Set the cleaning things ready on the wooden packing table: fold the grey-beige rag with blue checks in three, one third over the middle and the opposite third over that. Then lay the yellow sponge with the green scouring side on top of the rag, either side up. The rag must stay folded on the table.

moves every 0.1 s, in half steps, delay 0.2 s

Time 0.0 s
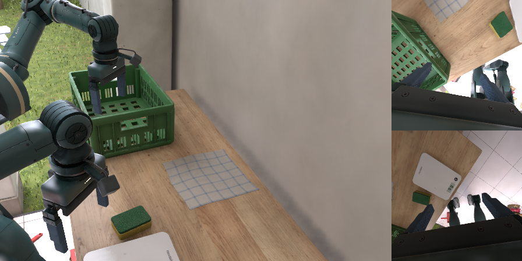C533 R454632367500600499462499407110e397589319 L444629481500600501462501408110e385576528

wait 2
L506502503497496500500
L515506505492492500500e505518509
L525510506486488500500e511532515
L532516508482482501500e516544518
L541522508477478502500e521552519
L549532509474474505500e529562519
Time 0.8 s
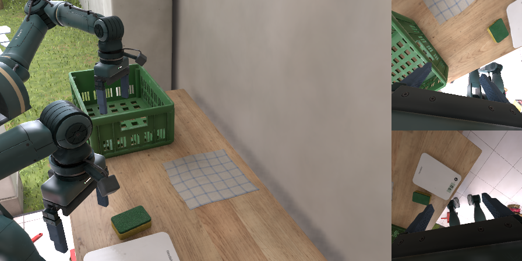C533 R454632367500600499462499407110e397589319 L448631482500600493468494405110e386579529

L558542509474472508500e539570515
L564552503474470510500e545574510
L568562494476470512500e552578503
L571570485478472515500e567580492
L573578473481474518500e574574483
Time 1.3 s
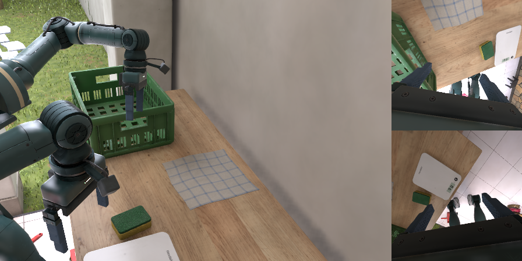C533 R454632367500600499462500407110e397588319 L464644484498595468497468405110e398601534

L573584461487476521500e580570469
Re501500501 L571584450494480520500e585558456
L570582440501482518500e589544446
L570572434508484517500e590528435
L566564436514486515500e586518428
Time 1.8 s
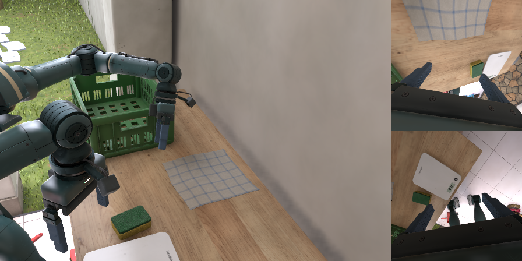C533 R454632368500600499462499407110e397589319 L481664475489590457521460411110e415616528

L564550440520488509500e579504423
L563536447524490502500e572490422
L562520455527492497500e562480423
L561506465527490494500e553474425
Re501498501 L557494474527490491500e542470431
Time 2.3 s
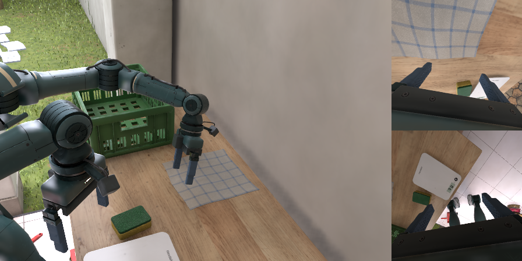C533 R454632367500600499462499407110e397589319 L499678459485595471534477409110e437619508

L554484479526492490500e533468439
L550478486523492487500e523468446
L541474491519494488500e518472455
L534476495516494491500e510476464
L524480497512496492500
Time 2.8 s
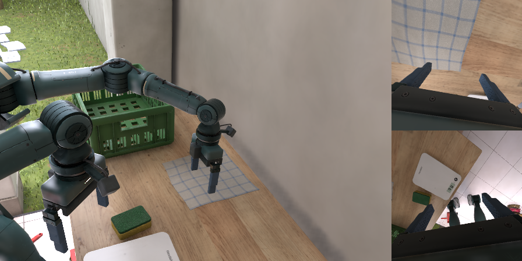C533 R454632367500600499462499407110e397589319 L514673453496600495541497409110e449610488

L513490499506498495500
hold
hold
hold
hold
L497512500500500500460
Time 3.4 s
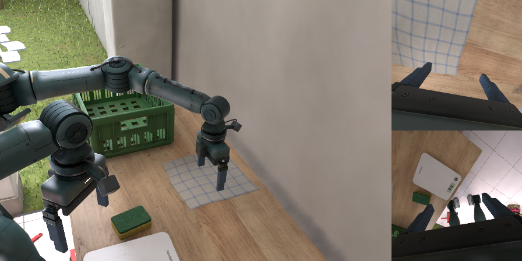C533 R454632367500600499462499407110e397589319 L518671453500600500542500409110e450608484

L497524500500500500460
L496530501500500500460
L496528501500500500460
L496528501500500500460
L496530501500500500460
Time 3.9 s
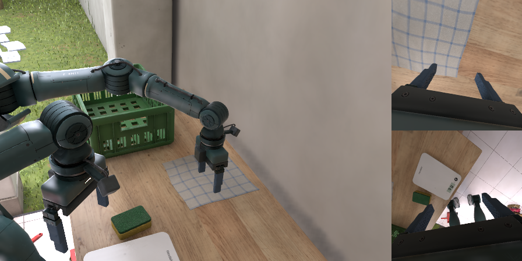C533 R454632367500600499462499407110e397589319 L517676453500600500542500409079e450610485

L496530501500500500460
L497528500500500500460
L497528500500500500468
L497528500
L496530501
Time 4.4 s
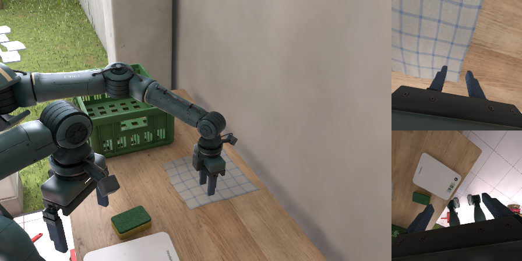C533 R454632367500600499462499407110e397589319 L516683453500600500542500409038e450613485

L497528500
L499530501
L500526500
L500516500
L500506500
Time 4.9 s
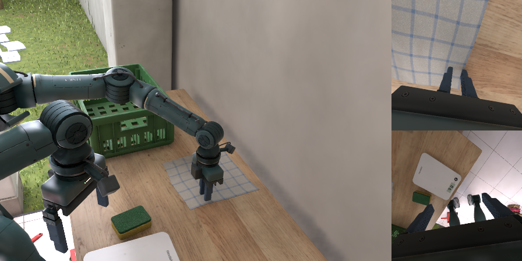C533 R454632367500600499462499407110e397589319 L515691454500600500542500409020e450617485

L500500500
hold
L500500500
L500504500
L500510500
L500510500
L500508500
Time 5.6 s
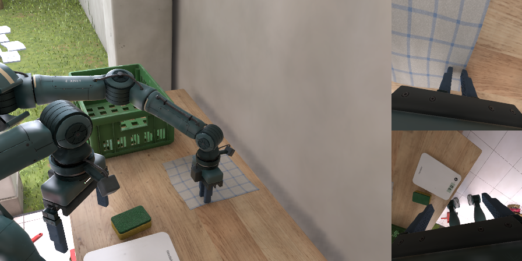C533 R454632367500600499462499407110e397589319 L515693454500600500542500409020e450618484

hold
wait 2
L498508504500500500490
L497508506500500500490
L496508507500500500492
L496508507500500500495
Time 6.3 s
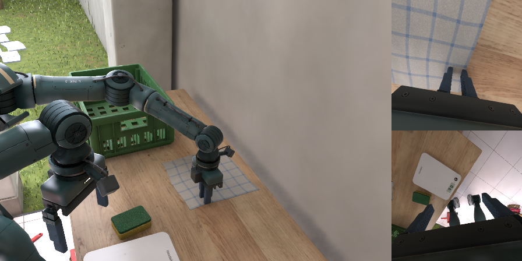C533 R454632367500600499462500407110e397589319 L515694454500600500542500409011e450618485

L495508510
L495506510499500501500
L497496508493500498500
L497484508483500494500
L497470511475500488500
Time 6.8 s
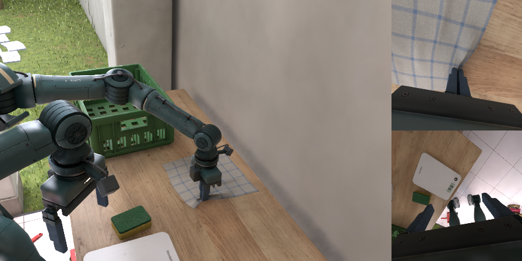C533 R454632367500600499462500407110e397589319 L515694455501600499542499409002e449618487

L492460515468500486500
L489460524467500485500
L488466531465500483500
L485474536464502485500
L483480540468500486500
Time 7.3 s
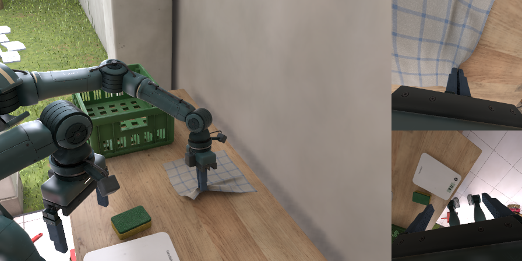C533 R454632367500600499462500407110e397589319 L513686460513596474540471413002e438617508

L480490546478500491500
L477504552489500494500e459496538
L477524552496500498500e474496525
L482538542
L489544527
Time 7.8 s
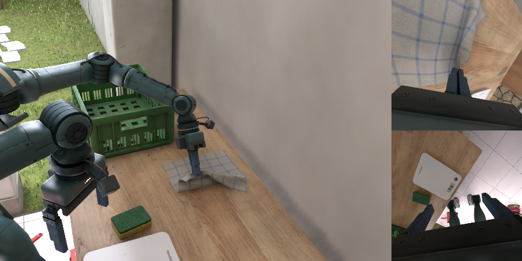C533 R454631367500600499462499407110e397588319 L507683472521586455536450421002e426617520

L494536514
L498520504
hold
hold
hold
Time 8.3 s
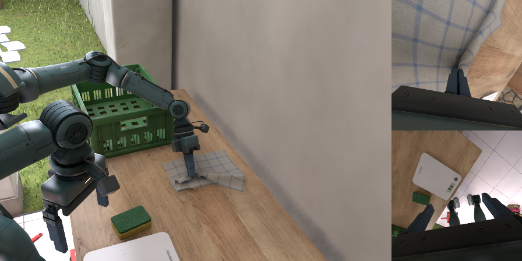C533 R454632367500600499462499407110e397588319 L505692477521586454536450421002e425619520

L500500500500500500518
hold
hold
hold
hold
hold
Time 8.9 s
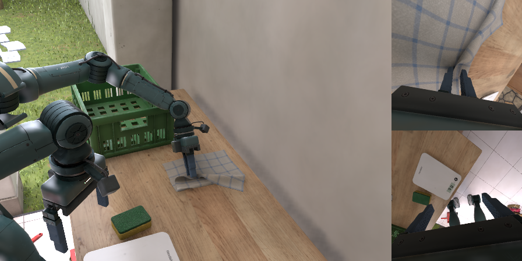C533 R454632367500600499462499407110e397588319 L505692477521587454536450421020e425619520

L497490503501500499500
L496472507503502497500
L504458510510506493500
L517458506516512488500
L533466500520516484500
L544480492523518481500
